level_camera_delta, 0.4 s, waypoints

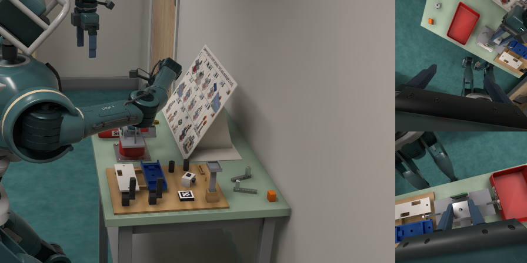R -153 826 1861, -53 84 -11, -21 0 98, 34. L -312 619 1947, -1 100 0, 45 0 -89, 110. Base. Camera 930, 3 41 91, 100 -7 0

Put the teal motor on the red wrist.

R499509499500499500466 L500500500 B500500500
